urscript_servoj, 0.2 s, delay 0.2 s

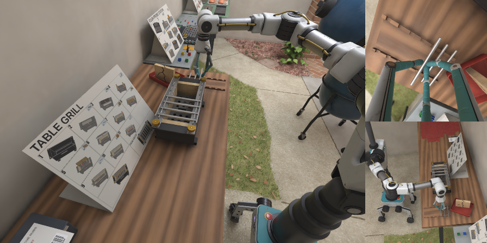R joints 106 55 -104 74 97 -87 10, 659 -489 913, 0 0 -100, 99 15 0, 5, tips 0 -15 200, 5 4 199, -5 4 199. Torso joints 293. Base. Camera 447 443 1462, 22 -68 -70, -94 -34 3
servoj([1.8526, 0.9634, -1.8174, 1.2966, 1.6963, -1.5220, 0.1675])
rq_move(247)
set_thumb([0.000, -0.015, 0.200])
set_index([0.005, 0.004, 0.199])
set_middle([-0.005, 0.004, 0.199])
set_torso([0.293])
set_base([0.000, 0.000, 0.0000])

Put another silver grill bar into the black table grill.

servoj([1.9789, 0.9098, -1.7382, 1.4121, 1.7209, -1.6937, -0.1492])
rq_move(255)
set_thumb([0.000, -0.008, 0.198])
set_index([-0.002, -0.002, 0.196])
set_middle([0.001, 0.000, 0.197])
